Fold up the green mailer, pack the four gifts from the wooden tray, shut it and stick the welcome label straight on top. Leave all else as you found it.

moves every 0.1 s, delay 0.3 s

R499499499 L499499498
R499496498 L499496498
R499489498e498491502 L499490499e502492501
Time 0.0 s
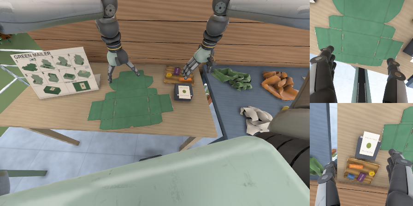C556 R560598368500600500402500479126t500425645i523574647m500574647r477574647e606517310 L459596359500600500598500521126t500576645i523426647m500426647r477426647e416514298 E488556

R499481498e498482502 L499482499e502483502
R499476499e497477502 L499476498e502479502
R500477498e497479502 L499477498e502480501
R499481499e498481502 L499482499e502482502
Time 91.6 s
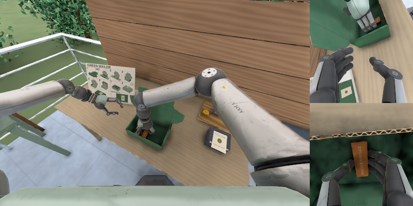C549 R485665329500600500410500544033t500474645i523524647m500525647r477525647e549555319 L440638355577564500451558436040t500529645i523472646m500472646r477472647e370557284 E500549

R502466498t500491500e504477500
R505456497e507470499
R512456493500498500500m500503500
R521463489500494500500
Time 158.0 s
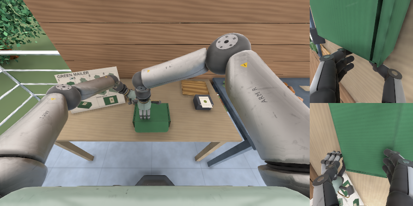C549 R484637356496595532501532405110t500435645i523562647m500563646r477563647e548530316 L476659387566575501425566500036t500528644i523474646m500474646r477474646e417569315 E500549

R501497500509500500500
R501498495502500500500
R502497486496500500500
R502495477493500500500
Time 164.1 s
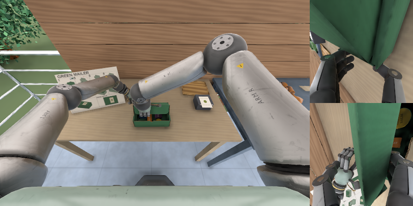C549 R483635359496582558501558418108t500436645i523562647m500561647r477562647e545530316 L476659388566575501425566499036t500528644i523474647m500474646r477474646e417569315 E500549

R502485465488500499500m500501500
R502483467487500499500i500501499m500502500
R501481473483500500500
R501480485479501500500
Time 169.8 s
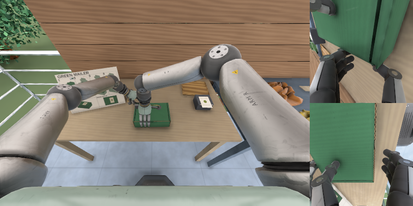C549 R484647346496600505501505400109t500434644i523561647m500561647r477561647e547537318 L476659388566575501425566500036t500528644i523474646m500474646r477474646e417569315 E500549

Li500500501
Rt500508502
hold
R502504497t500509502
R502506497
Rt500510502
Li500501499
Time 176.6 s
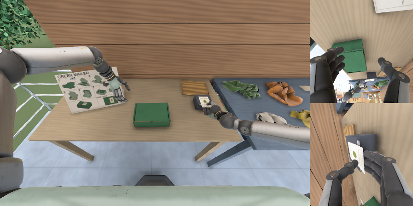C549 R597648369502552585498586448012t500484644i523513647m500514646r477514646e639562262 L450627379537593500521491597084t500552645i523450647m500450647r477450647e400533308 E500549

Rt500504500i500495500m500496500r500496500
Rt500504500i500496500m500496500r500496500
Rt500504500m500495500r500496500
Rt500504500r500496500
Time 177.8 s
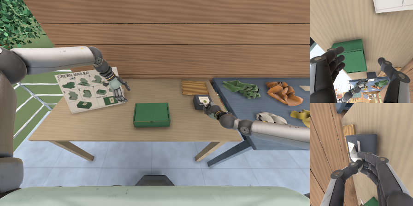C549 R597648369502552586498586448000t500494643i523498644m500508646r477501644e639562262 L450627379537593500521491597084t500552645i523450647m500450647r477450647e400533308 E500549

R499488488i500499500m500487494
R500484487
R499480486t500507497
R498476484
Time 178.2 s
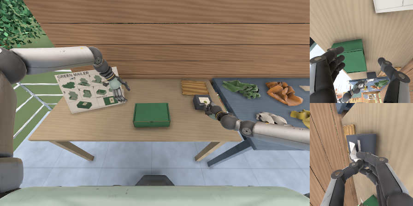C549 R597646367502552585498585448000t500496642i523497643m500508647r477499643e640562260 L450627379537593500521491597084t500552645i523450647m500450647r477450647e400533308 E500549

R499470484m500486494
R499464485i500499500
R499470489
R499485494
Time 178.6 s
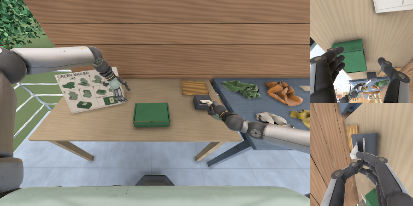C549 R597637360502552585498586448000t500496642i523496643m500508647r477499643e643559251 L450627379537593500521491597084t500552645i523450647m500450647r477450647e400533308 E500549

hold
Rr500499500
Rm500485493
hold
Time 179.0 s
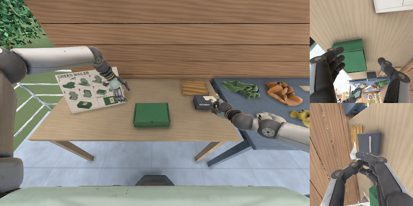C549 R597627357503552585498586448000t500496642i523496643m500508647r477499643e645556242 L450627380537593500521491597084t500552645i523450647m500450647r477450647e400533309 E500549

R496498498
R478497497497499500500t500507497
R459496497493499500500
R450494497492499500500
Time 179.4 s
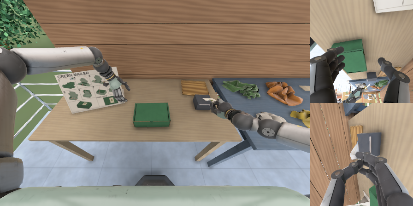C549 R597627357503552585498586448000t500496642i523496643m500508647r477498643e645556242 L450627379537593500521491597084t500552645i523450647m500450647r477450647e400533308 E500549

R448494496493499500500e486491552
R449494496493499500500e480488560
R450493496492499499500e470487568
R450494495492499499500e461486571
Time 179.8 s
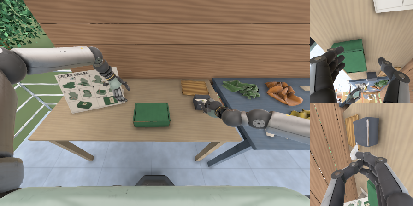C549 R579626356501559580499580441000t500496643i523496643m500508647r477498643e643556253 L450627380537593500521491597084t500552645i523450647m500450647r477450647e400533308 E500549

R450494496492500500500m500484492e452483569
R450495496492500500500e447484563
R449495496492500499500e442482555
R448496495493499500500e437471548
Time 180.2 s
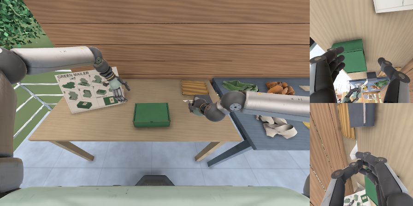C549 R558624354499568574500574432000t500496643i523496643m500508647r477498643e632551280 L450627379537593500521491597084t500552645i523450647m500450647r477450647e400533308 E500549

R448498495495500500500e432463539
R450500494e431465530
R450500495499500500500e431470522
R450502494e431478516
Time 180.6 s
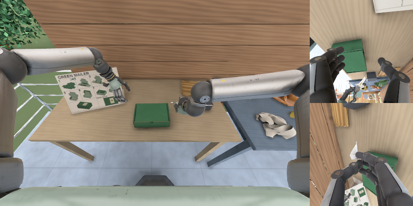C549 R536623352499575566501566425000t500496643i523496643m500508647r477498643e608541303 L450627379537593500521491597084t500552645i523450647m500450647r477450647e400532308 E500549

R450502494500500500500t500506498m500483492e431481509
R451503494501500500500e437490505
R453502494e445496501
R472501496e468498499
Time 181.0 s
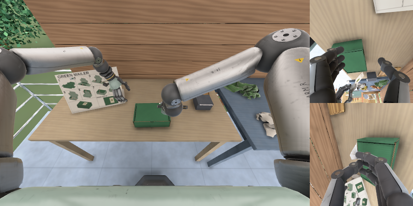C549 R514624350499576565501565424000t500496643i523496643m500508647r477498643e578528314 L450627379538593500521491597084t500552645i523450647m500450647r477450647e400533308 E500549

Re490499499
R502499499
hold
hold
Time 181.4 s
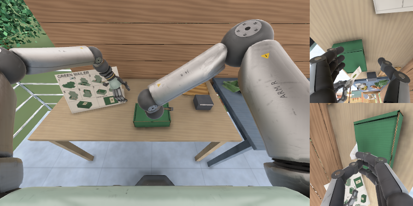C549 R499625349500575566502566425000t500495643i523496643m500508647r477498643e555524315 L450627379538593500521491597084t500552645i523450647m500450647r477450647e401533308 E500549

hold
R500506503 L511501502500496505500
R500513507i500499500m500482491r500499500 L524503506501492511500
R502515505 L533504508501491513500
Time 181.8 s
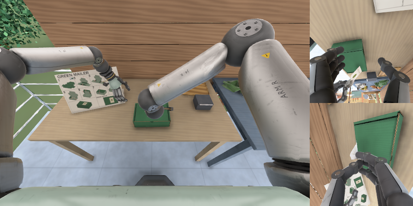C549 R499625349499575566501566425000t500495643i523496643m500508647r477498643e554524315 L450626379538593500521491597084t500552645i523450647m500450647r477450647e400533308 E500549

R503513500501500501500 L535504507501491512500
R501512494503500501500 L538506504501493510500
R500512490504500500500 L543507501501494509500
R499512489503500500500 L546509500501495509500
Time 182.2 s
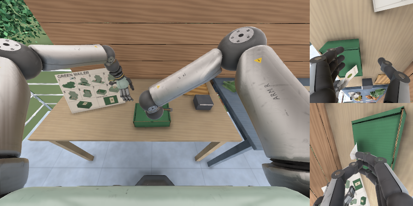C549 R499630351499576566501566424000t500495643i523495643m500507647r477498643e554527316 L460628382524597504511493599084t500552645i523450647m500450647r477450647e410532312 E500549

R501512491502500500500 L547509501501496508500
R502513492 L547510501501496508500
R501511494501500500500 L544512500501496507500
R501507496 L534515499501497505500
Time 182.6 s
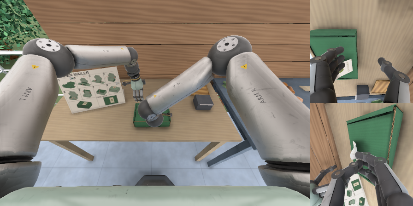C549 R499636348499573569501569427000t500495643i523495643m500507647r477498643e550532317 L479632384510599507504493600084t500552645i523450647m500450647r477450647e429533318 E500549

R500504497 L522519497501498503500
L512520497
L505519498
L501516498500500500500
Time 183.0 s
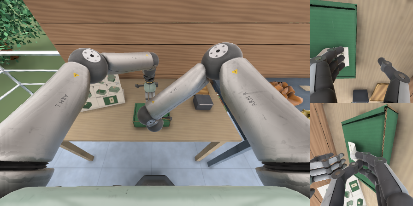C549 R498640346499572569501569428000t500495643i523495643m500507647r477498643e546536317 L493637384501600508500492600084t500552645i523450647m500450647r477450647e451540319 E500549

L500511498
R500499498 L500506498
hold
hold
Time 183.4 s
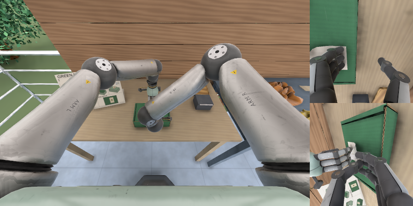C549 R499640346499572570501570428000t500495643i523495643m500507647r477498643e547536317 L497646383500600508499492600085t500552645i523449647m500449647r477449647e457546319 E500549

Rt500505498m500486493
Rt500502499m500495498
Rt500499500m500501500
Ri500501500r500501500
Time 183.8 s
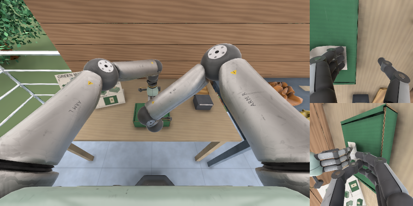C549 R499640346499572570501570428000t500495644i523495643m500507647r477498643e546537318 L497646384500600507499493600085t500552645i523449646m500449646r477449646e458547319 E500549

Rt500499500i500502500m500501500r500502500
Rt500498500 Li500500501
Rt500496500i500504500m500503499r500504500
Rt500492501i500511502m500507499r500510502
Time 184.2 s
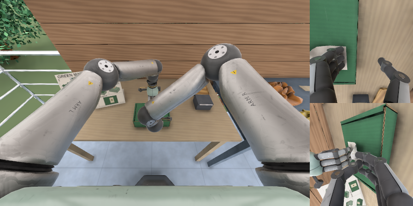C549 R499640346499572570501570428000t500494644i523495643m500509648r477498643e546537318 L497646384500600507499493600085t500552645i523450646m500450646r477449646e458547319 E500549

Rt500489501i500518503m500511499r500515503 Lm500500501
Rt500488501i500518503m500512498r500515503
Rt500492501i500513502m500510498r500511502
Ri500508501m500508498r500507501 Lr500501501
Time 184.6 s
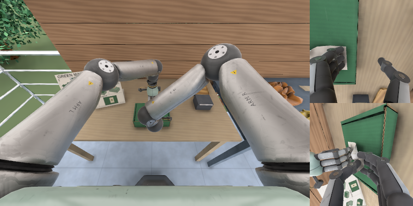C549 R499640346499572570501570428006t500489644i523502644m500513647r477504644e546537318 L497646383500600506499494600084t500552645i523450646m500450646r477449646e458547319 E500549

Rt500498500
Rm500503499
Rm500501500e497496499
Re490487496 Li500502500m500502500
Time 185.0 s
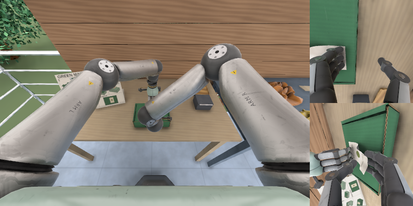C549 R499640347499572570501570428025t500480645i523518647m500523646r477518646e546537318 L497646383500600506499494600086t500552645i523448647m500448647r477449647e459547319 E500549

Rm500499500e482479492 Lm500503500r500502500
R499499498m500497501e479477490 Li500503500
Rm500496501e477478488
R500498500m500496501e486483491
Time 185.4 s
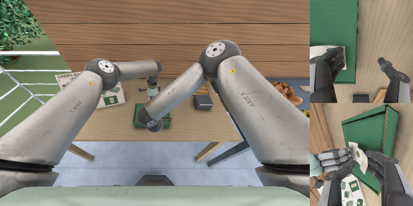C549 R499641346499572570501570428027t500479645i523519647m500524646r477519647e544534317 L497646383500600506499494600086t500552645i523448647m500448647r477449647e458547319 E500549

R500496500498500500500e502492498
R501496501494500500500e517495503 Lm500503500
R501497503489500500500
R501499504484500500500 Lm500503501
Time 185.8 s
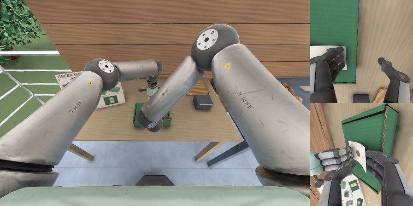C549 R499640346499572569501569428023t500479645i523519647m500520647r477519647e535525313 L498646383501600506499494600085t500552645i523449646m500449646r477450646e459547319 E500549

R500500504481500500500
R500501504479500499500 Li500503501
R500501504478500500500
R500501503480500500500
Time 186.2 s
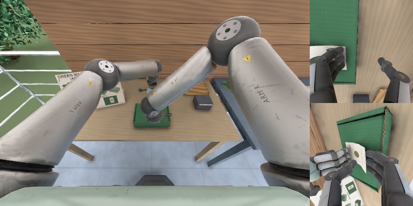C549 R499640347500584555501555416022t500479645i523519647m500519647r477519647e545522314 L497646383500600506499494600085t500552645i523449646m500449646r477449646e458547319 E500549

R500501501483500500500
R500501498488500500500e507508503
R500501494494500500500 Lm500503501
R500501491 Li500504501
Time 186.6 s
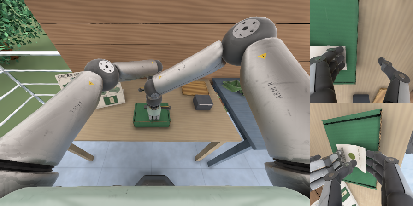C549 R498640348500595530501530405022t500479645i523519647m500519647r477519647e554523315 L497646383500600506499494600085t500552645i523449647m500449647r477449646e458547319 E500549

R500500489
R500499487
R500498484
R501498487
